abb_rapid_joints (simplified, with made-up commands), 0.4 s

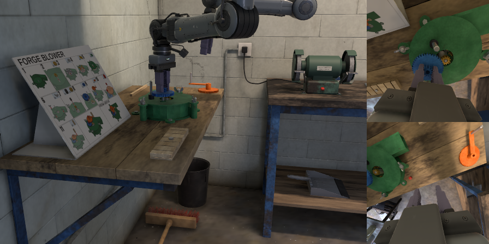R joints -31 15 -15 134 30 -94 -5, 261 -242 1071, 12 -1 -99, -8 -100 0, 40. L joints -3 2 -36 93 11 -89 7, 348 33 960, 1 -1 -100, -33 -94 0, 22. Torso joints 701. Base. Camera -130 1231 1217, 30 -91 -29, -95 -32 0
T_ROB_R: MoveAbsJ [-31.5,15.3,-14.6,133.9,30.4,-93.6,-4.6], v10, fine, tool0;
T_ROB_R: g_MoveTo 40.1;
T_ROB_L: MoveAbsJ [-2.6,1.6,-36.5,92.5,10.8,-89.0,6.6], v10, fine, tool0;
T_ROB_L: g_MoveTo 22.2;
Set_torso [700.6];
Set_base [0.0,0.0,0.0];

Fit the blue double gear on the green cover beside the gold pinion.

T_ROB_L: MoveAbsJ [-2.6,0.8,-35.8,88.8,10.4,-85.8,6.3], v60, fine, tool0;
T_ROB_L: g_MoveTo 0.2;
